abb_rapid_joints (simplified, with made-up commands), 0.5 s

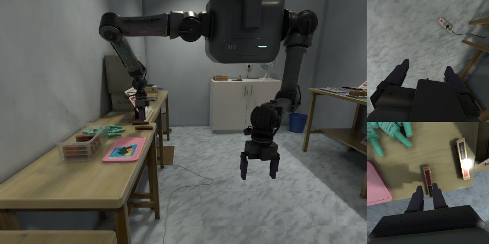R joints -24 94 -114 111 49 -11 -9, -177 -516 70, 0 0 -100, -100 9 0, 25. L joints 8 -6 -38 86 -1 -96 40, 390 -37 14, 0 0 -100, 0 -100 0, 94. Torso joints 440. Base. Camera 1020 -326 408, -96 4 -29, 5 100 -1
T_ROB_R: MoveAbsJ [-23.9,93.9,-114.3,111.3,49.3,-10.6,-9.2], v10, fine, tool0;
T_ROB_R: g_MoveTo 25.1;
T_ROB_L: MoveAbsJ [7.6,-6.2,-38.2,86.5,-1.2,-96.3,39.8], v10, fine, tool0;
T_ROB_L: g_MoveTo 94.0;
Set_torso [440.1];
Set_base [0.0,0.0,0.0];

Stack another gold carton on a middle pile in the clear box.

T_ROB_R: MoveAbsJ [-24.1,91.2,-114.5,109.8,50.1,-12.1,-9.3], v30, fine, tool0;
T_ROB_R: g_MoveTo 33.1;
T_ROB_L: MoveAbsJ [7.6,-6.2,-38.3,86.5,-1.2,-96.3,39.9], v10, fine, tool0;
